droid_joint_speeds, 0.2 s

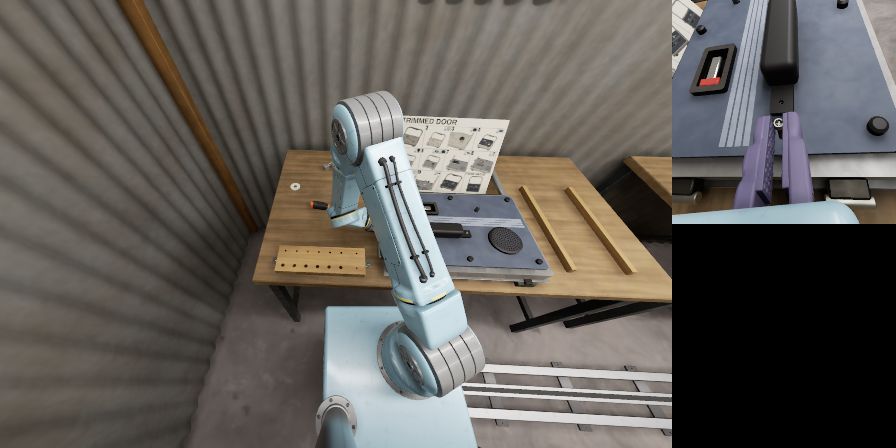R joints -25 47 0 127 -90 82 -31, 431 -12 135, 5 -92 -39, -100 -6 1, 8. Torso joints 565. Base. Head 0 55. Camera 12 185 741, 57 0 -82, 0 -100 0

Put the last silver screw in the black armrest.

[0.06, 0.13, -0.08, 0.07, -0.22, -0.15, 0.23, 1.00, 0.000, 0.000, 0.000, 0.00, 0.00, 0.00]
